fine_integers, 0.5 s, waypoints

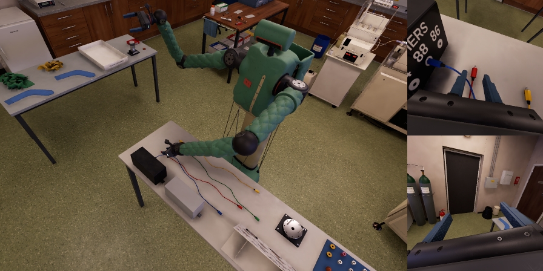R 602 -719 722, 96 -26 -7, -22 -92 33, 110. L 739 -204 57, 14 -70 -70, -98 -19 0, 36. Base. Camera 1249 609 1326, -49 -44 -75, -73 67 8
60166,-71904,72207,20431,834,18161,11000,73890,-20374,5716,19441,-15956,8171,3638,0,0,0

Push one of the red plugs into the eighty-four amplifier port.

60184,-71986,72168,20415,839,18170,11000,74277,-22645,2639,19369,-16027,8131,2838,4,2,0
